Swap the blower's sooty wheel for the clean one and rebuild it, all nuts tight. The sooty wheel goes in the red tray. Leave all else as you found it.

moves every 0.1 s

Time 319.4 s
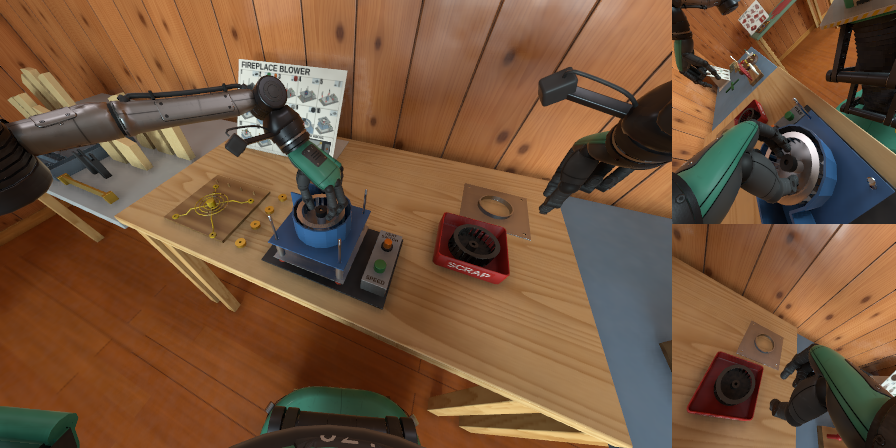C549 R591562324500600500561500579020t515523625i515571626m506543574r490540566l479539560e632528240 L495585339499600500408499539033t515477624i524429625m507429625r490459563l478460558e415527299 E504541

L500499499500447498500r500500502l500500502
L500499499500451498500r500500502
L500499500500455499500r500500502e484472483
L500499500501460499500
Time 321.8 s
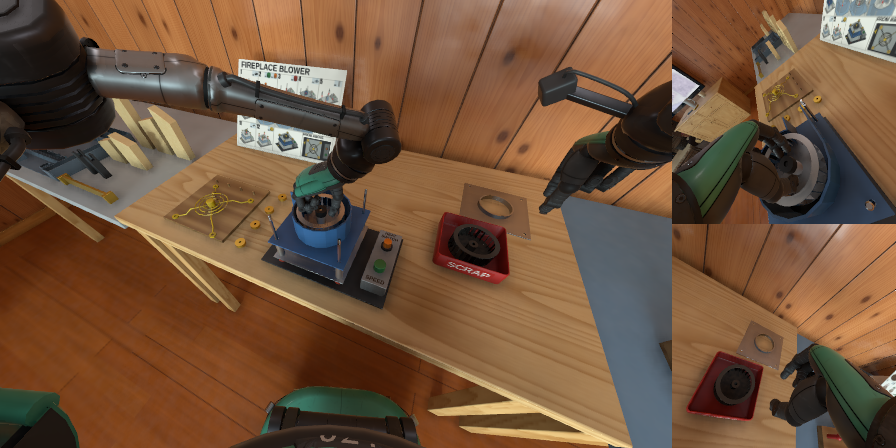C549 R591562324500600500561500579020t515523625i515571626m506543574r490540566l479539560e632528241 L495585339500600500594500465033t515477624i524429625m506429625r490459565l478461559e443510305 E504541

Lt500495500m500505500
Li500504500m500505500
Lt499496500i500504500m500505500
L500500500500501500500t499496500i500504500m500505500
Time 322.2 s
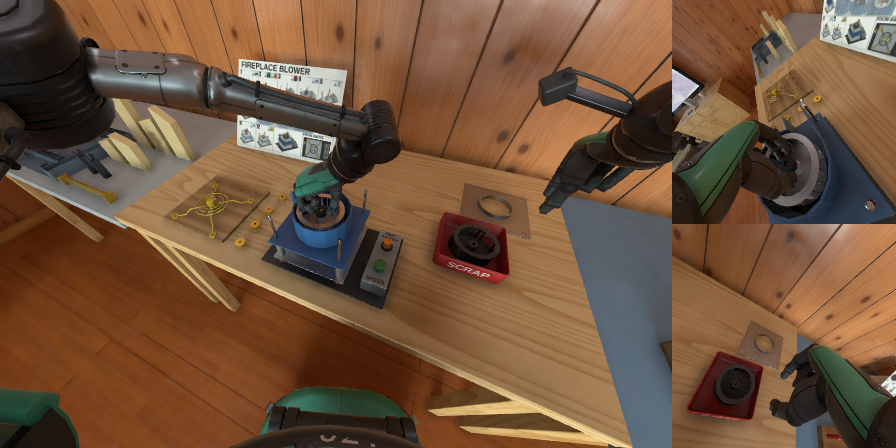C549 R591562324500600500561500579020t515523625i515571626m506543574r490540566l479539560e632528241 L495585339500600500594500465022t515472624i524435625m506436625r490459565l478461559e443510305 E504541

L500500500500503500500t500496500i500504500m500505500
L500500500500510500500t500501500i500505500m500500499
L500500500500518500500t500496499i500501500m500502499e491494497
L500500500500533500500t501488497i499504499m500506498r500500498l501500498
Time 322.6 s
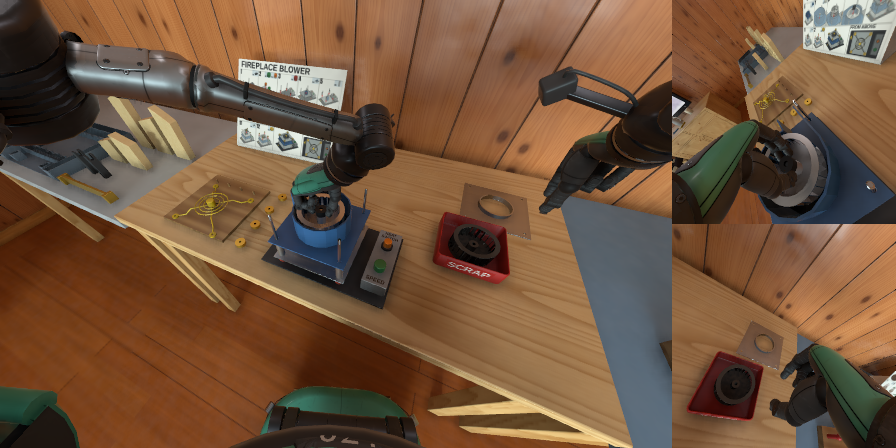C549 R591562324500600500561500579020t515523625i515571626m506543574r490540566l479539560e632528241 L495585339500600500588500452020t515472625i524437626m506436625r490459565l478461559e440509304 E504541

L500499500500548501500t501481494i498507497m500509497r500500497e467489490
L499499500501555501500t500485495i499505498l501500497
L499499500501556500500t500484495i499505498r500500497e454495483
L499499500500555500500t499482494i499506498m499510496r500500497l501500498
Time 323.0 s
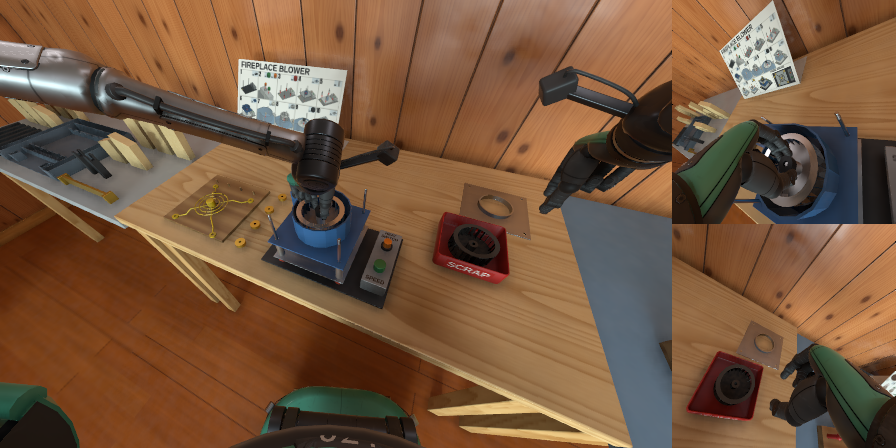C549 R591562324500600500561500579020t515523625i515571626m506543574r490540566l479539560e632528241 L495585339500600499520499402017t517470624i523438625m507437625r490459562l479461556e424506299 E504541

L499499500500555500500t499481494i499507498l500500498e453504478
L498499500501555500500r500500497l500500498
L498499500501553500500l500500498e468505480
L498499501500546500500e480499485
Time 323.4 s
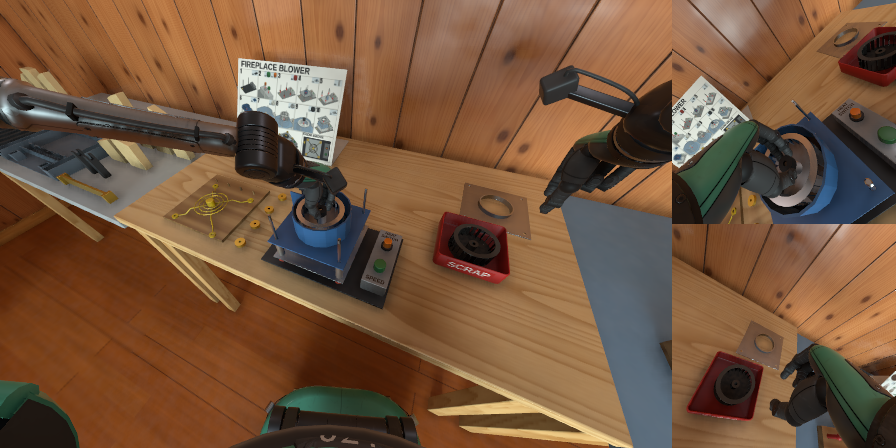C549 R591561324500600500561500579020t515523625i515571626m506543574r490540566l479539560e632528240 L495585338499600500451499413016t517469624i523438625m506437625r490460559l479460554e407508290 E504541

L498499502500539499500t498482494r500499498l500499498
L499499502500535499500
L499499502500535500500e491524502
L498499503500536500500t497482494r500499499l500499499
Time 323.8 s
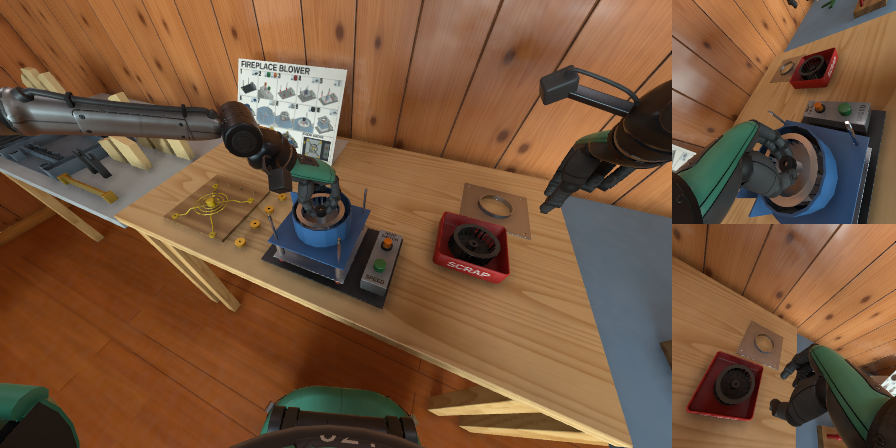C549 R591561324500600500561500579020t515523625i515571626m506543574r490540566l479539560e632528241 L495585339499600500412499452016t517469624i523438625m506437625r490459557l478459552e403512289 E504541

L499499502500537499500
L499499502500541500500
L499500502499547500500r499499499l500499499
L500500502499552500500e530517523
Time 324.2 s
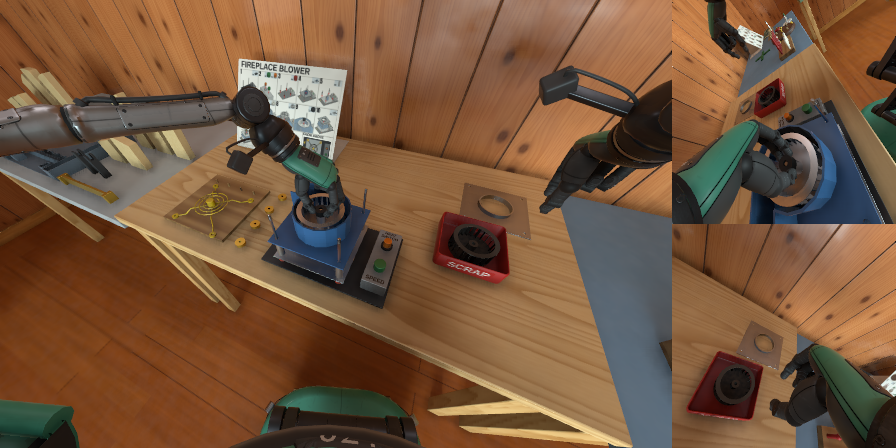C549 R591561324500600500561500579020t515523625i515571626m506543574r490540566l479539560e632528241 L495585339500600500403499522016t517468624i524437625m506436626r490458556l478458551e406524294 E504541

L500500502499555500500
L500500501499556501500e548507525
L501500501499556501500t496483494m500511495
L501500501500556501500
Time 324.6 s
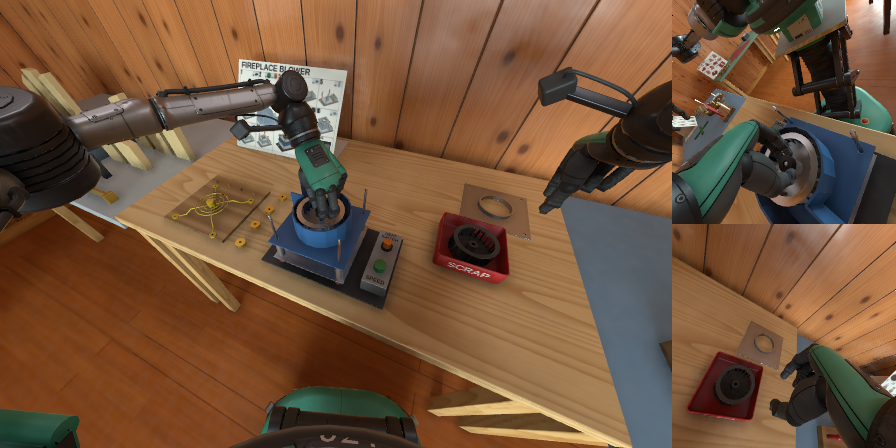C549 R591562324500600500561500579020t515523625i515571626m506543574r490540566l479539560e632528241 L494585339501600500451500587016t516468624i524438625m506436625r489457556l478458551e425528304 E504541

L501500500500556501500e550501513
L501500500499542502500
L501500500499519502500
L501500499500505501500
